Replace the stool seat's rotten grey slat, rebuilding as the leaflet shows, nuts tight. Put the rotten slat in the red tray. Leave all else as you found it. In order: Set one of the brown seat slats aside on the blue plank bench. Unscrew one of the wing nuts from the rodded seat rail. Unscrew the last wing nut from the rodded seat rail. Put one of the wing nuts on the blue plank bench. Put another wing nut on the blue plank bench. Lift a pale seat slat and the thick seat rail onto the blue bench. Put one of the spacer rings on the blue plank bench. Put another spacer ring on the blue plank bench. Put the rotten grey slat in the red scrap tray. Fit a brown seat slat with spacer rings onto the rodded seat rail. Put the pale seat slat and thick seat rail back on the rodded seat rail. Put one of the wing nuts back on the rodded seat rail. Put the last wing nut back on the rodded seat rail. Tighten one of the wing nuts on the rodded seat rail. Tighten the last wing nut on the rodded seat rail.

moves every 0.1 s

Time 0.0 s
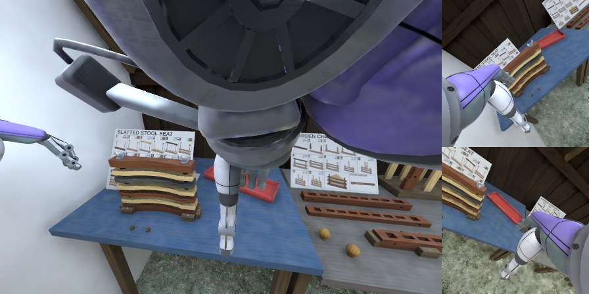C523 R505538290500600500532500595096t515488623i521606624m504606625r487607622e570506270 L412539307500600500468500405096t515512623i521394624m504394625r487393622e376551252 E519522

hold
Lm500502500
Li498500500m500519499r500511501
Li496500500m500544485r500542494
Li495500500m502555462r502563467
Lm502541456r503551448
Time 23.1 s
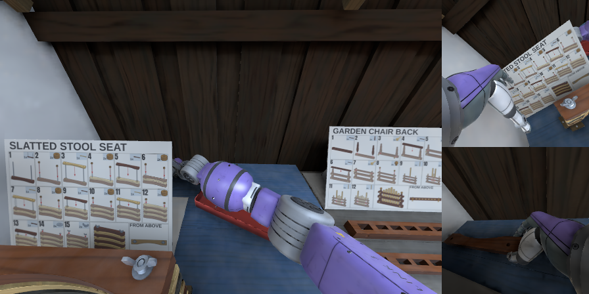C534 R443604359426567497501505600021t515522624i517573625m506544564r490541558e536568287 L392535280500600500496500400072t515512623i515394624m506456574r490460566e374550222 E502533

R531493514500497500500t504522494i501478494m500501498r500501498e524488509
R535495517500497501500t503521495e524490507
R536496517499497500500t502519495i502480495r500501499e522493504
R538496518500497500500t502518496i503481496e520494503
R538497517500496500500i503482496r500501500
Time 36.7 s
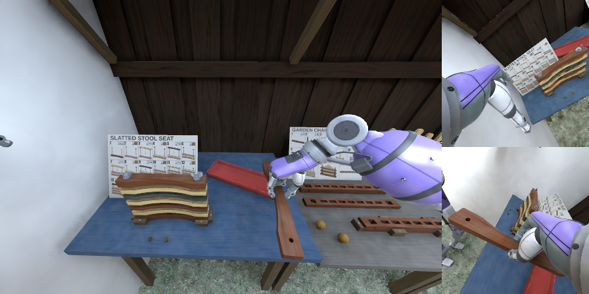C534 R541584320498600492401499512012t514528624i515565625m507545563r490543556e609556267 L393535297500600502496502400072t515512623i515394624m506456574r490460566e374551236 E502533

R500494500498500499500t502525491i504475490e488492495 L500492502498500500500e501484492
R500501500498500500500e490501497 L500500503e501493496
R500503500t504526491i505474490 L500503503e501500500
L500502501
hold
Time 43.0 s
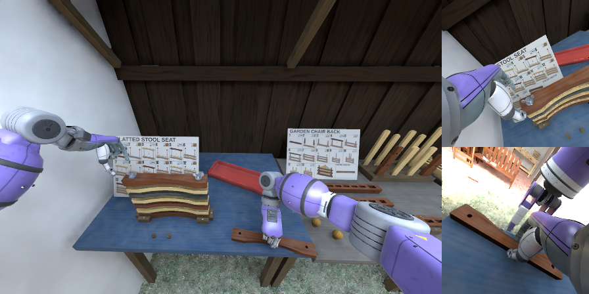C534 R546646318504600498482498402012t517528624i515565625m507545563r490543556e577572286 L414578345514599500497500400040t515491625i515416626m506456575r490460566e385565258 E502533

R500500500500494500500t501512497
R500500500500492500500t501511497i501489497
R500501500500492500500
Rt499510497i501490497
Rt498510498
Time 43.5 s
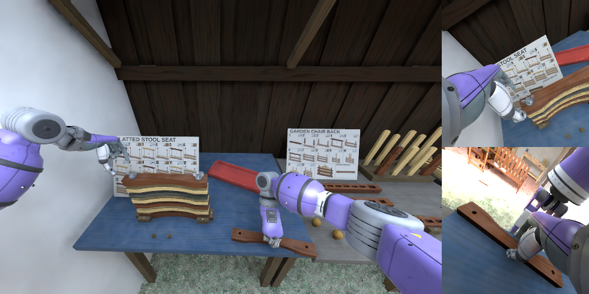C534 R546646318504600498494498400013t519528624i515565625m507545563r490543556e576572287 L414578345514599500497500400040t515491625i515416626m506456575r490460566e385565258 E502533

hold
Rt498509498
R500500500
Rt497509498
R500500500500499500500
R500499500
R500499500500499500500
R500499500500499500500
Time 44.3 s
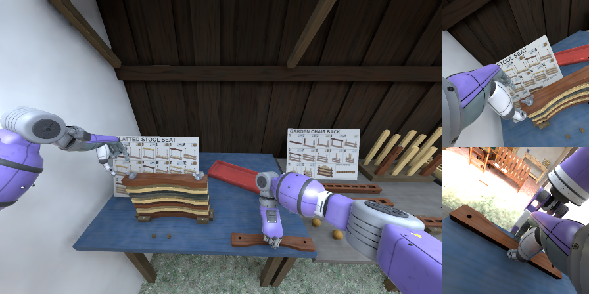C534 R546646318504600498495498400013t515527624i515565625m507545563r490543556e576572287 L414578345514599500497500400040t515491625i515416626m506456575r490460566e385565258 E502533

hold
R500500500
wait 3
R500500500t500506499i501494499 Lt500501500
Rt500501500i500499500 Lt500495500i501506500m500500499r500500499
Rt500499500i500501500 Lt499500500i501500500m500500499r500500499
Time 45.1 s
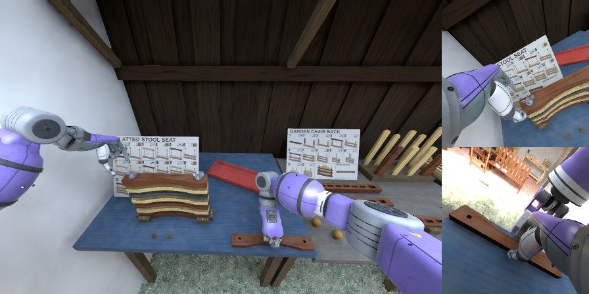C534 R546646318504600498495498400013t515527624i515566625m507545563r490543556e576572287 L414578345514599500497500400040t515491625i515416626m506456575r490460566e385565258 E502533

R500501500t500498500i500501500 Lt500496500i501504500
Rt500498500i500502500 Lt500500499i500499500m500500501r500500501
Rt500497500i500502500 Lm500500501r500500501
Rt500493500i500507500m500499503r500499503 Lt500501500
Ri500507500m500499506r500499505
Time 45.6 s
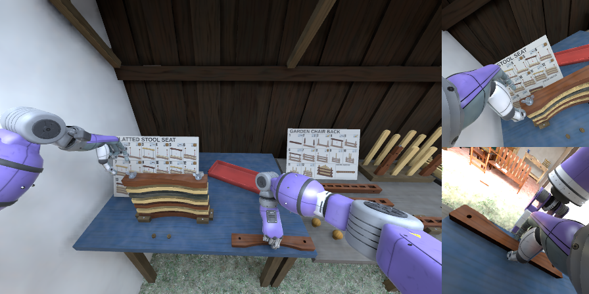C534 R546646318504600498495498400020t515522625i515570626m507545563r490543556e576572287 L414578345514599500497500400036t515488624i515418626m506456575r490460566e385565258 E502533

Rr500499505
Rm499500506r500499506
Rm499500506r500499505
Rr500499504
R500494500m500500502 L500503500
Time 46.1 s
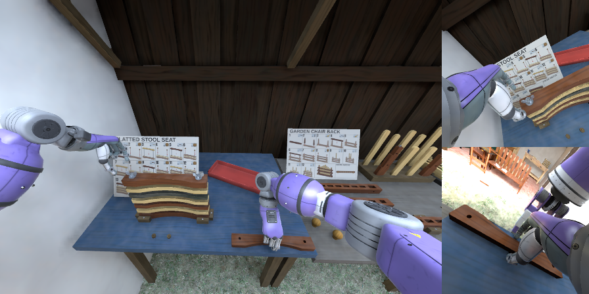C534 R546646318504600498495498400027t515518625i515576626m506544573r490541565e576572287 L414578345514599500497500400037t515489624i515418626m506456575r490460566e385565258 E502533

R500480500m500500501e509489502 L500510501
R498466501500502500500r500500501e514484503 L500515501
R494457501500508500500e516480503 L500518501
R488456500500517500500e516478502 L500518500
R481456501501528500500e517480499 L500518500500500500500
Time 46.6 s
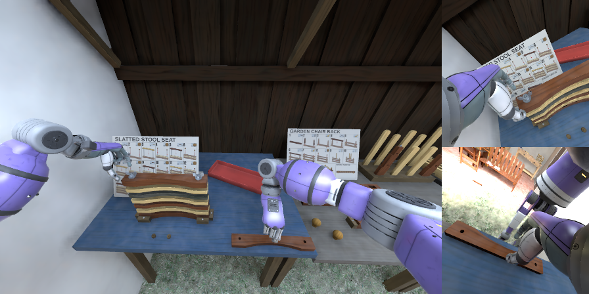C534 R544631318505600498487499401027t515518625i515576626m506543574r490540566e583563288 L414584345514599500497500400037t515489624i515418626m506456575r490460566e385568256 E502533

R477460500500535500500e518487495 L500518500
R475461500500538501500e519491492 L500519501
R475461501501539501500 L500515501
R474461501501540501500 L500508500
R474462501501540501500
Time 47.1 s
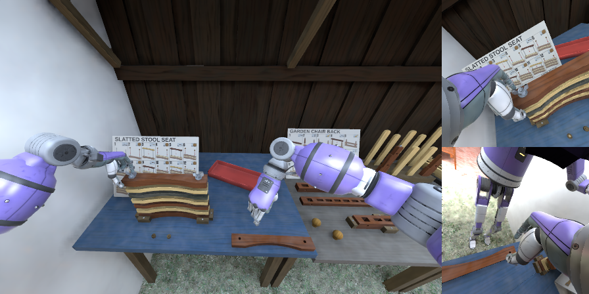C534 R530607318503600498425501434027t515518625i515576626m506543574r490540566e593557284 L414593346514599500497500400037t515489624i515418626m506456575r490460566e386570254 E502533

R473461501501540501500
R473462502501540501500
R474464502501539501500 L500500500
R473466504501539502500
R471470507502540502500
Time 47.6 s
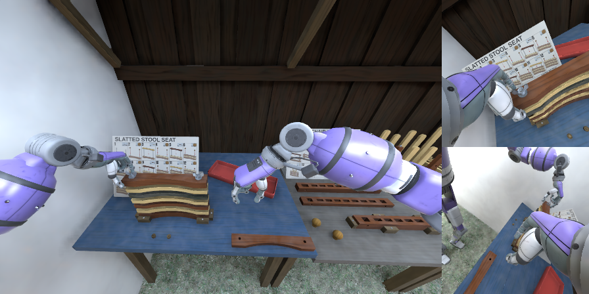C534 R516588319502600499400502500027t515518625i515576626m506543574r490540566e599551281 L414593346514599500497500400037t515489624i515418626m506456575r490460566e386570254 E502533

R469474510501538501500
R467479514501534501500
R463483520501530501500
R459489526501523501500
R457496531500518500500
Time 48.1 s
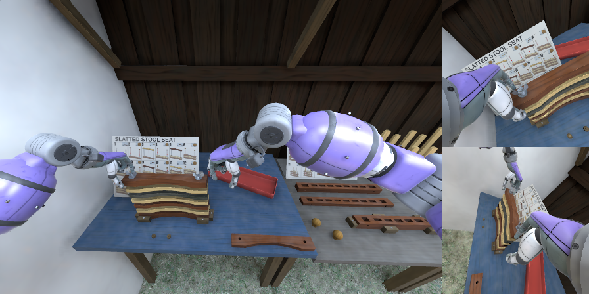C534 R498577328500600500417500555027t515518625i515576626m506543574r490540566e587545291 L414593346514599500497500400037t515489624i515418626m506456575r490460566e386570254 E502533

R458503534500516500500
R462507533501514500500
R468508529501512500500
R476507522501509500500
R488504511
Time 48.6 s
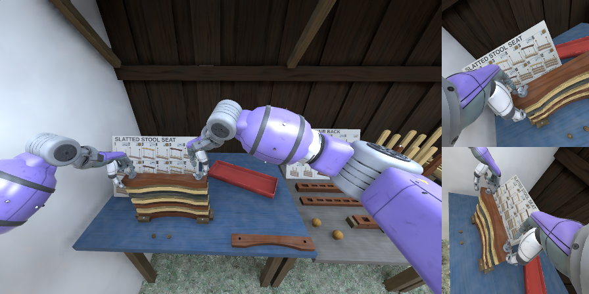C534 R480580343500600499432501573027t515518625i515576626m506543574r490540566e566545300 L414593346514599500497500400037t515489624i515418626m506456575r490460566e386570254 E502533

hold
hold
hold
hold
hold
R500500501
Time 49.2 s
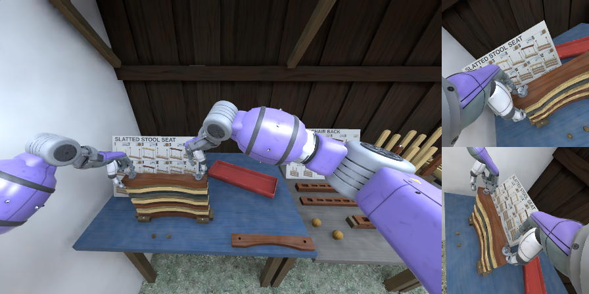C534 R479580344500600500433500574027t515518625i515576626m506543574r490540566e565545300 L414593346514599500497500400037t515489624i515418626m506456575r490460566e386570254 E502533

hold
hold
R500505501t500502500i500498500e500499500 Lt500498500i500501500
R500510501t500508500i500492500 Lt500493500i500507500
R500513500t500512500i500487500 Lt500488500i500512500
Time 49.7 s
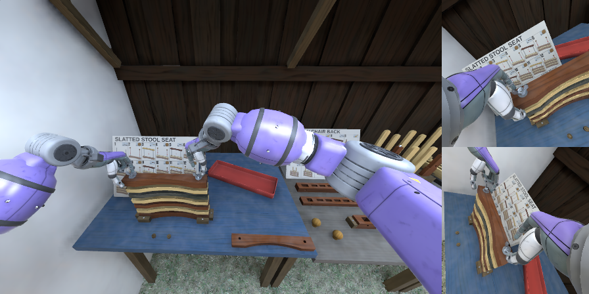C534 R479582345500600500432500574023t515520625i515574626m506543574r490540566e565545300 L414593346514599500497500400034t515487624i515420626m506456575r490460566e386570254 E502533

R500513500t500512500i501487500 Lt500493500i500508500
R500512500t500505499i500494499 Lt501491498i501509498m500500499r500500499
R500510500t501516496i502484495m500500498r500500498 Lt502479495i503521494m500500497r500500497
R500506500500496500500t500502500i500499500m500500501r500499500 Lt503466489i504533488
R500503500500491500500t500506498i501493498m500500499r500500499 Lt503465488i504533487m500500497r500500497
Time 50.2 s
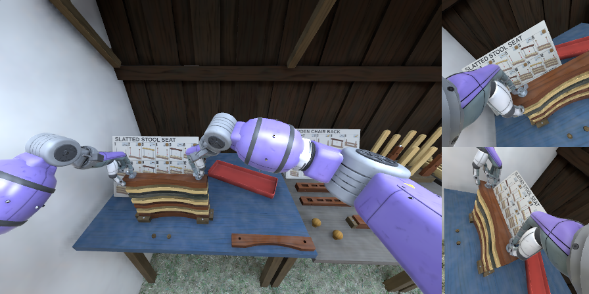C534 R479587345500600500431500572000t516536623i516557624m506543573r490540565e565548300 L414593346514599500497500400022t515479624i515428625m506456572r490460564e386570254 E502533

R500502500500483500500t501510496i502487495m500500497r500500497 L500501500t503464488i505535487m500500497r500500497
R501502500500475500500t501513495i503484494 L500503500t504465489i506533488m500500497r500500497
R501502499499469500500t500510496i502487495m500500497r500500497 L500503500t503468490i504532489m500500497r500500497
R500502499499464500500t497507498i502489496m500500497r500500497 L500504500t502470491i503529491m500500497r500500497
R500502499500462500500t496505499i502490497m500500497 L500504500t503473492i504526492m500500497
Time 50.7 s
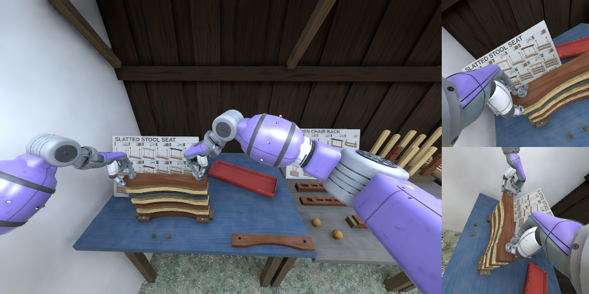C534 R479588345501600500406501534000t523539622i516557624m506544569r490540561e564549300 L414594346514599500497500400022t515479624i516429625m506456568r490460559e386571254 E502533

R499502499500461500500t494503499i502491497m500500497r500501497 Lt502475493i502523493m500500497r500499497
R499502499499461500500t492500500i501493498m500500497r500501497 Lt502478494i503521494m500500497
R500502498499463500500t491498501i501495499m500500497 Lt502479495i503520495
R500502498500476500500t492496501i501497499m500501498r500501499 Li503519495m500499498r500499499
R501502499500490500500t496496501i500499500m500501500r500501501 Li502520495
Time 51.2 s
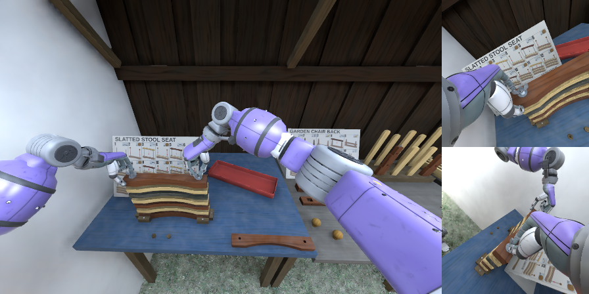C534 R478587345500600500404500474000t518538623i516557625m506544565r490542557e551548302 L414594346514599500497501400022t515479624i516428625m506456564r490458556e386571254 E502533

Rt497495501i500501500m500500502r500500502 Lt502477494i503522494r499498499
R501502500m500499503r500499503 Lt502475493i503524493
R500500501500500500500t498494501i500501500m500499504r500499503 Lt502474493
Rr500499503
Rt498496501m500500503
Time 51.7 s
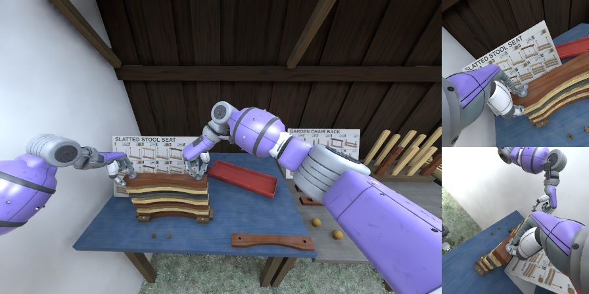C534 R478587345500600500404500472000t517536623i516559625m506544569r490541561e550548302 L414594346514599500497501400023t515479624i516428625m506455563r489456555e386571254 E502533

Ri500499500r500500502
hold
hold
R500501500500513499500t499500500i500499500
R501502501500533499500t500501500i500501500r500500499
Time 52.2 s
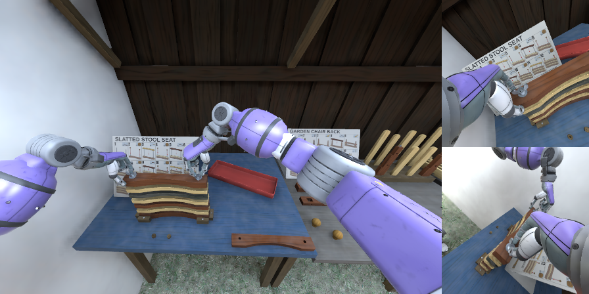C534 R478588345501600500401501485003t516533623i516558625m506544571r490541563e552549302 L414594346514599500497501400023t515479624i516428625m506455563r489456555e386571254 E502533

R501501501500546500500t501499500i500502500
R501501500500550501500t501498500i500502500
R500500500500549501500t500497500i499503500
R499499500500549501500t500496500i500504500
R499499500500550500500t499490501i499512500m500500501r500500502
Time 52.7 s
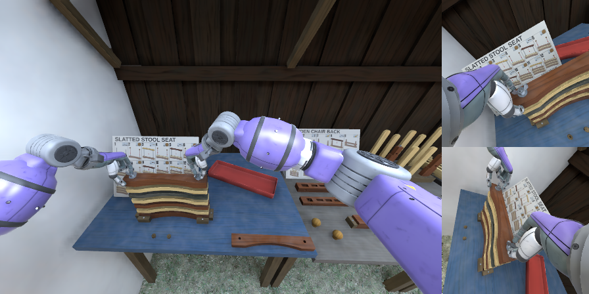C534 R479588345501600500427501568009t517529624i516563625m506544571r490541562e565549299 L414594346514599500497501400023t515479624i516428625m506455563r489456555e386571254 E502533

R500500500500550500500t499485501i500516500m500500502r500499503e486495504
R496501497503551501500i500514500
R488502490510551502500t499492500i500508500m500500502
R484503483515543502500r500500501
R488504478518522501500
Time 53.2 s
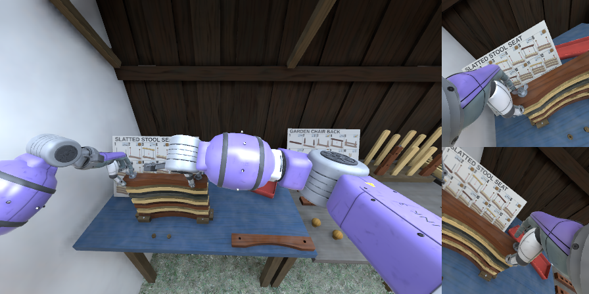C534 R475588340500599515501485599031t515515624i515579625m506544574r490540566e552550301 L414594346514599500497501400023t515479624i516428625m506455563r489456555e386571254 E502533

R493505480516507500500t500499500e488505500
R498504489
hold
hold
R499500501500500500500
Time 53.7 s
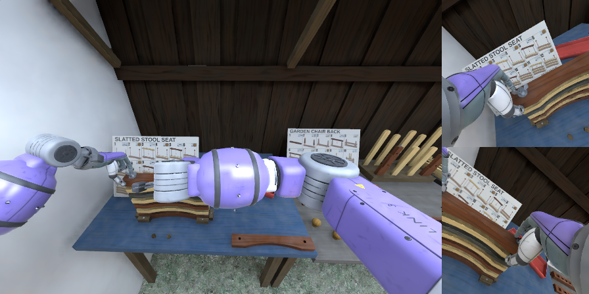C534 R473589337501597526503474597032t515515624i515579625m506544574r490540566e548552301 L414594346514599500497501400023t515479624i516428625m506455563r489456555e386571254 E502533

hold
hold
R503501491
R507501484
R513501487
R516501495
